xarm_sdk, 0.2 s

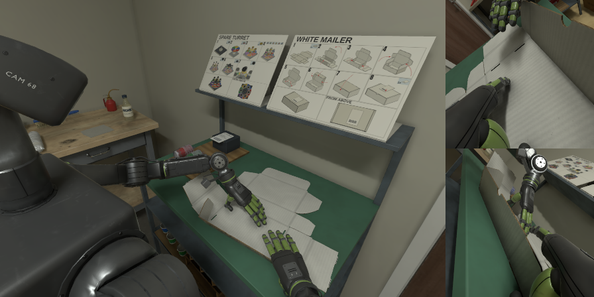R 390 -281 898, 42 18 -89, 60 68 42, 96, tips 16 18 106, 26 140 100, 4 149 106, -17 142 101, -37 122 87. L 526 -64 878, 1 5 -100, 0 100 5, 96, tips 16 -17 107, 26 -140 101, 5 -152 103, -17 -142 101, -37 -121 87. Base. Camera -3 -370 1501, 72 50 -48, 57 -82 -1
right.set_servo_cartesian([390.4, -281.1, 898.0, 154.8, 10.0, 134.2])
right.set_gripper_position(850)
right.move_thumb(16.0, 17.9, 106.4)
right.move_index(26.2, 140.4, 100.5)
right.move_middle(4.4, 149.4, 106.1)
right.move_ring(-17.3, 141.6, 100.9)
right.move_little(-37.4, 122.0, 86.6)
left.set_servo_cartesian([525.9, -63.8, 877.7, 176.9, 0.3, 179.7])
left.set_gripper_position(850)
left.move_thumb(16.3, -16.9, 106.6)
left.move_index(26.5, -140.2, 100.5)
left.move_middle(4.5, -151.8, 103.4)
left.move_ring(-16.8, -141.5, 100.7)
left.move_little(-37.5, -121.4, 87.0)
base.move(0.0, 0.0, 0.0)

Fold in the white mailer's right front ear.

right.set_servo_cartesian([399.7, -277.8, 894.7, 154.9, 9.8, 134.1])
right.set_gripper_position(849)
right.move_thumb(16.2, 18.0, 106.5)
right.move_index(26.5, 140.3, 100.5)
right.move_middle(4.7, 149.1, 106.3)
right.move_ring(-17.4, 141.8, 100.7)
right.move_little(-37.3, 122.1, 86.6)
left.set_servo_cartesian([525.7, -62.4, 870.4, 175.4, 0.1, 179.7])
left.move_thumb(16.1, -17.6, 106.6)
left.move_index(26.5, -140.3, 100.4)
left.move_middle(4.5, -139.8, 114.5)
left.move_ring(-16.7, -141.2, 101.5)
base.move(0.1, -0.2, 0.0)
